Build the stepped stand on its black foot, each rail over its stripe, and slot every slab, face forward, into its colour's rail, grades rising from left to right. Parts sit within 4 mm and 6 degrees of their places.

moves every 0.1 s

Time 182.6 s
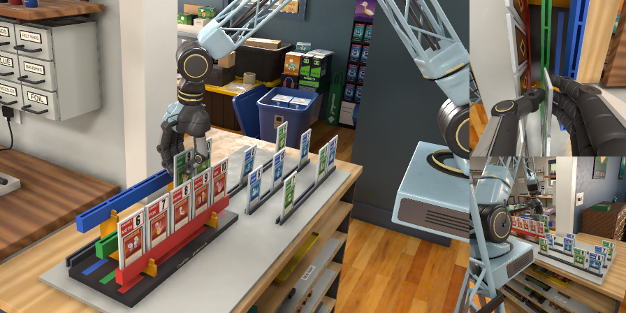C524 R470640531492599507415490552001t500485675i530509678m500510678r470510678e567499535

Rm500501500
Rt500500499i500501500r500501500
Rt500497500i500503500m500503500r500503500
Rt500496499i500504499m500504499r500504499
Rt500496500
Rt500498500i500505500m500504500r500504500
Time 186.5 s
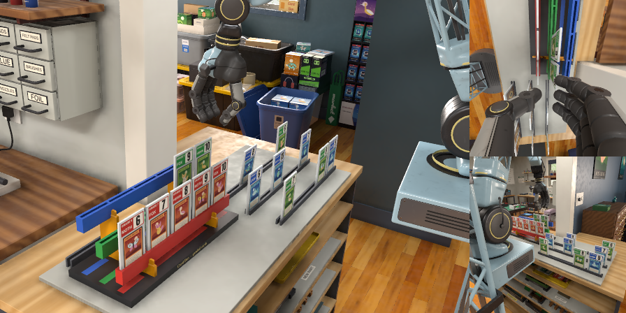C524 R493608549491599506415489552022t500476676i530521678m500522678r470522678e597482535

R554498545
R554504545500499498500
R554508545
R553511544
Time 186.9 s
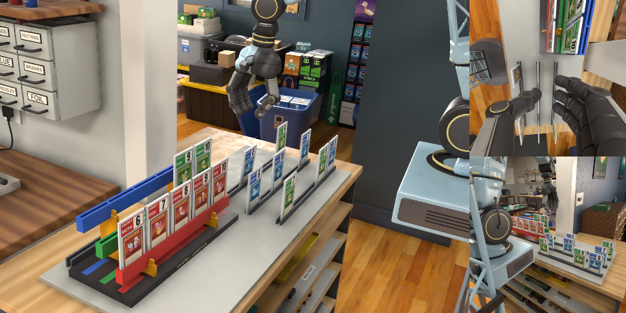C524 R513610565492600506415490551022t500476676i530521678m500522678r470522678e613477535

R553513544499500499500
R553514544
R553515544
R553515543500499499500
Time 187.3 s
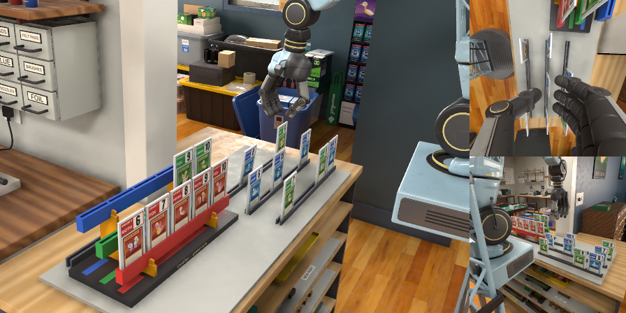C524 R539616585492600504414491551022t500476676i530521678m500522678r470522678e622475535

R552516543
R551519543
R551522543500500498500
R550526541
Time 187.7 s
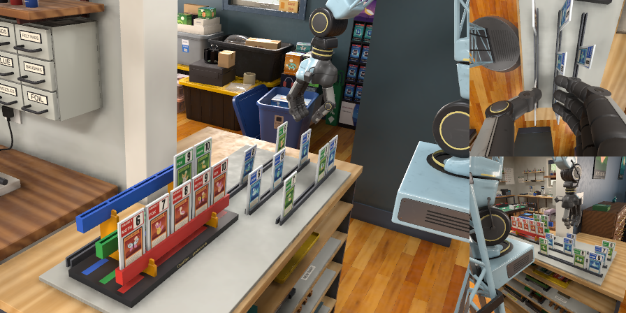C524 R562625602493600503414493550022t500476676i530521678m500522678r470522678e625475538

R546532539
R539539533
R530543525
R517538514e488511534
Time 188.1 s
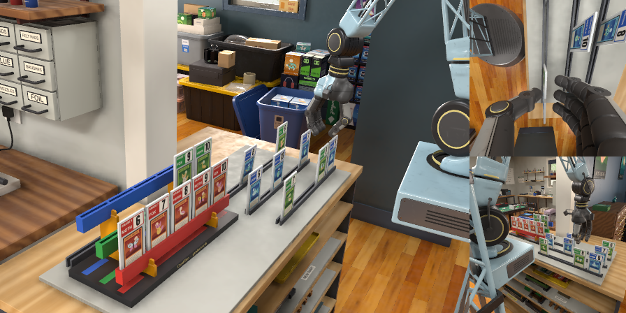C524 R576639614494600503414493550022t500476676i530521678m500522678r470522678e621479552

R506529506
R501517501
R499508499
hold
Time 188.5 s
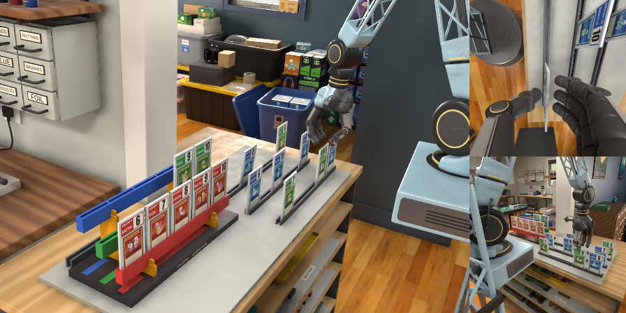C524 R578648615494600503414493550022t500476676i530521678m500522678r470522678e618481559

hold
hold
R499511499
R499523499t500502500i500499500m500499500r500498500
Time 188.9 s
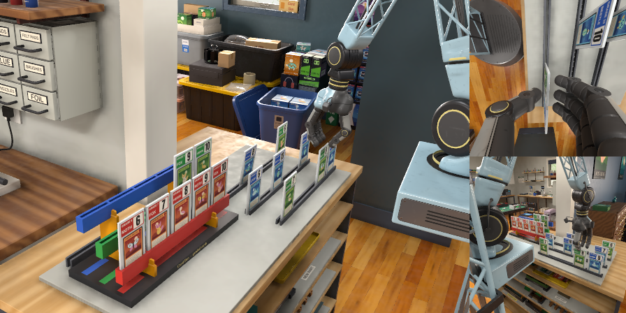C524 R578650615494600504414493550022t500476676i530521678m500522678r470522678e617482560

R499535499t500505500i500495500m500496500r500495500
R499540500
R500535500m500496500
R500525500t500506498i500497499m500497499r500497499
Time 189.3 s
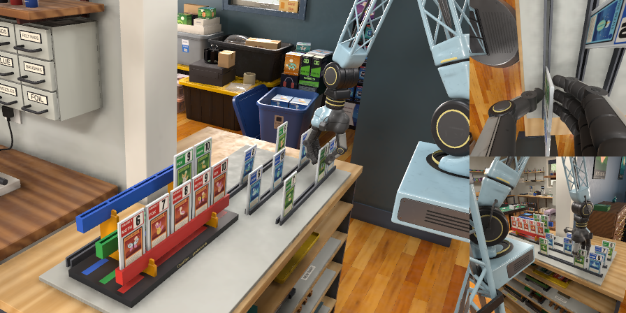C524 R578666615494600503414493550013t500481676i530517678m500518678r470517678e610489573

R500512500t500501500i500499500m500499500r500499500
Rt500504500i500496500m500497500r500496500
R500500500t500503501m500497501r500496501
Rt500504500i500496500m500496500r500495500
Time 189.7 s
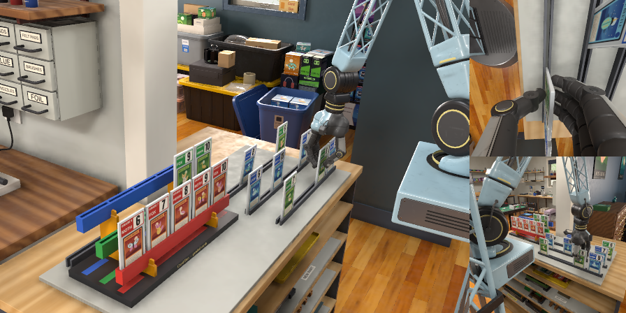C524 R578667615494600504414493550008t500484676i530514678m500515678r470514678e608491576

Rt500504500i500496500m500496500r500495500
Rt500499500i500496500m500495500r500499499
Rt500499500i500501500m500496500
Ri500501500m500499500
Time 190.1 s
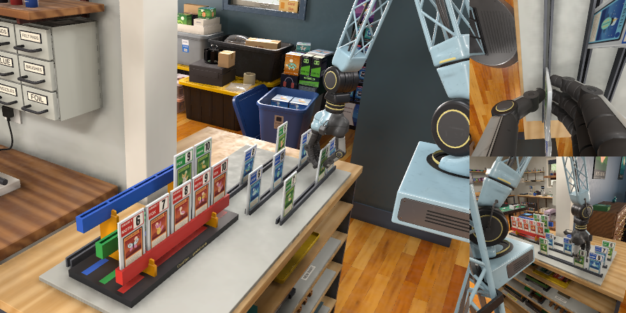C524 R578667615494600504414493550004t500484676i530511678m500511678r470512678e608491576

Rt500513495i500494498m500496498r500493498
Rt500524488i500487495m500490495r500487495
Rt500531483i500483493m500485493r500483493
Rt500529484
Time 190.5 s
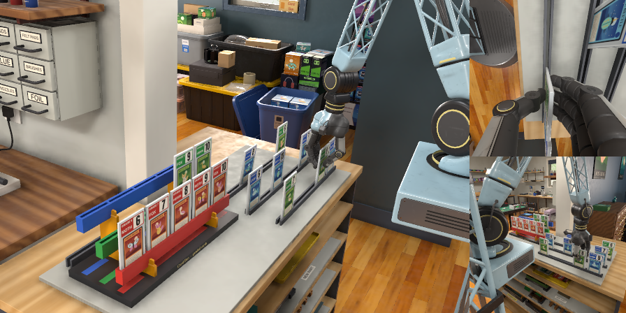C524 R578668615494600504414493550000t500487675i530510678m500510678r470510678e608491576

hold
hold
R500489500
R499476498
R494461493
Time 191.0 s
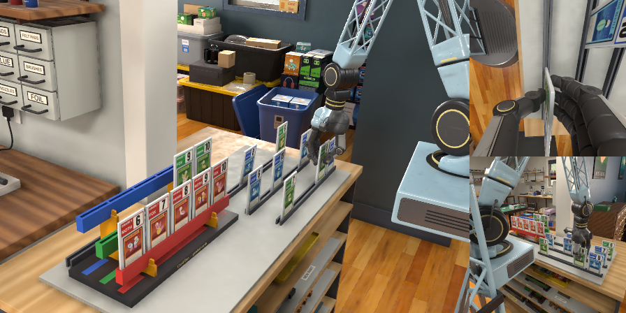C524 R577663615494600504414493550000t500487675i530510678m500510678r470510678e610488572

R487451487
R476448479
R468451471
R461457465
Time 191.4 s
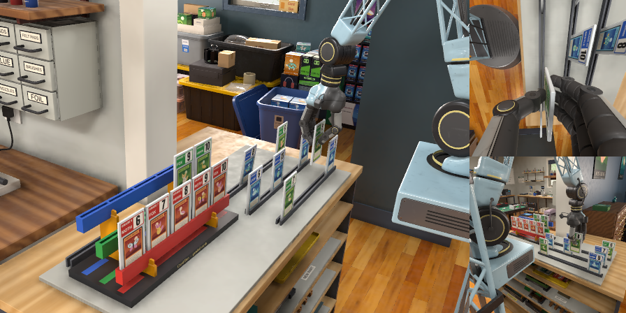C524 R568642607494600504414493550000t500487675i530510678m500510678r470510678e617479551

R458463462
R456468460
R455471459500500501500
R454474458
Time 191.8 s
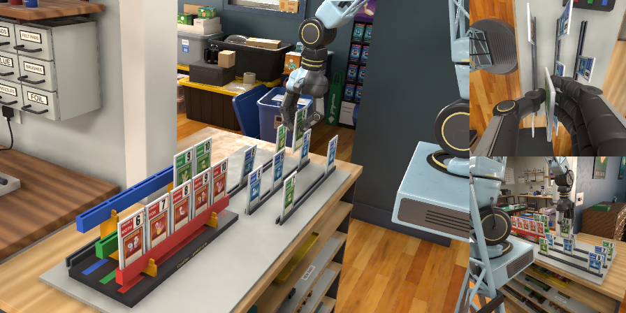C524 R549628590494600505414492550000t500487675i530510678m500510678r470510678e620476539

R453475458
R452478457
R452479457
R453479456
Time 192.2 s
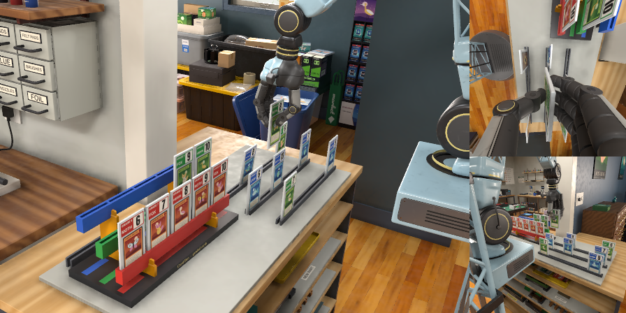C524 R529618573494600505414492550000t500487675i530510678m500510678r470510678e617476534

R453479456
R452480457
R452480457500500501500
R452480457
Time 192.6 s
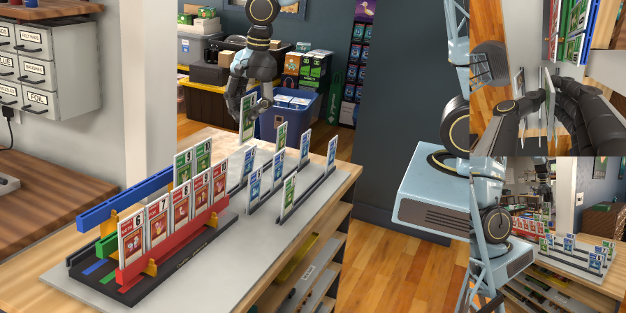C524 R508609555494600505414492550000t500487675i530510678m500510678r470510678e609478532

R453479456
R452479457
R452479457
R452481456500500501500
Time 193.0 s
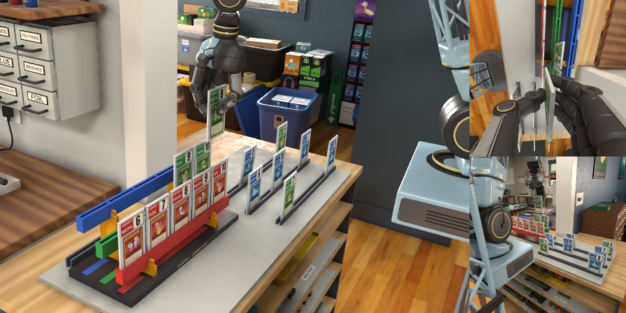C524 R487600537494600506414492551000t500487675i530510678m500510678r470510678e597482531

R452483456
R452489456t500527485r500483492
R455497459
R465512469
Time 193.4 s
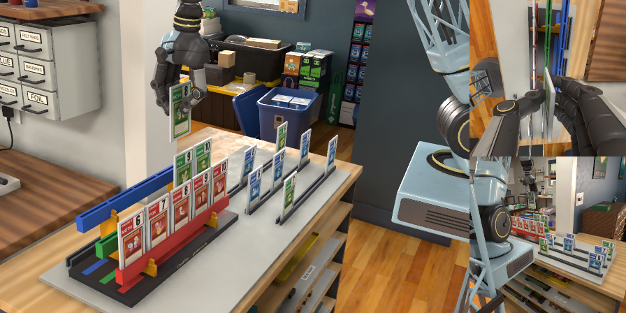C524 R467596519493600506414491551000t500487675i530510678m500510677r470510677e581489527

R477527479
R489545491
R497557498
R500561502
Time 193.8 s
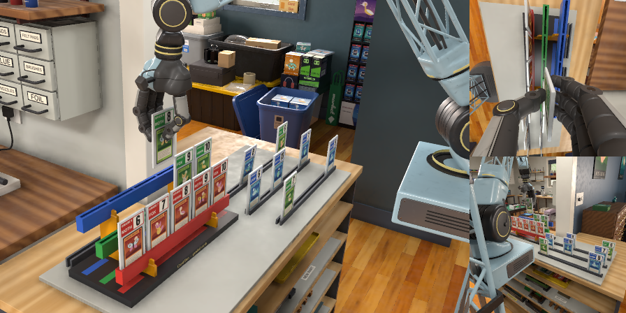C524 R460613513493600506414491551000t500487675i530510678m500510677r470510677e570496525

R501557501
R502545501
R501530501
R501516501
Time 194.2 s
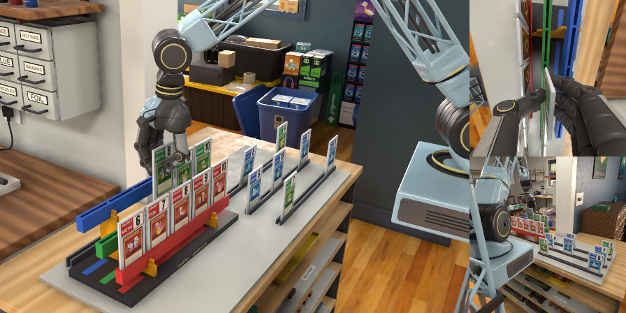C524 R460632514493600506414491551000t500487675i530510678m500510677r470510677e563501525

R501508500
R500505500
hold
hold
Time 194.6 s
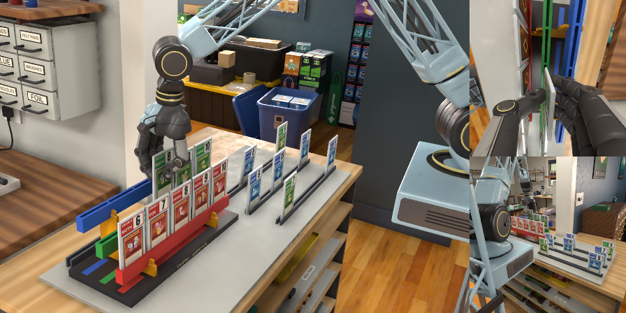C524 R460635514493600506414491550000t500487675i530510678m500510677r470510677e562502525

hold
R501500500
R499502499
R498503498499501499500
R498504498
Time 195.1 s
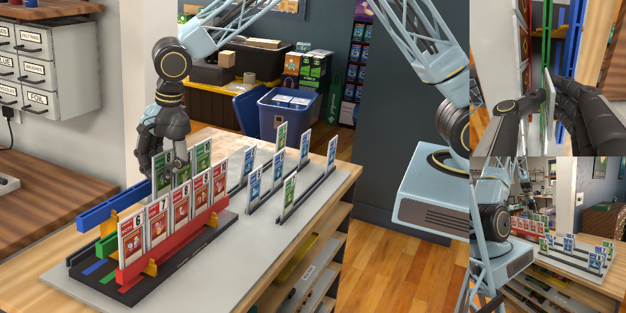C524 R460636513493600505414491551000t500487675i530510678m500510677r470510677e561503525

R499505499500500499500
R500505500
R500505500
R500505501i500483492
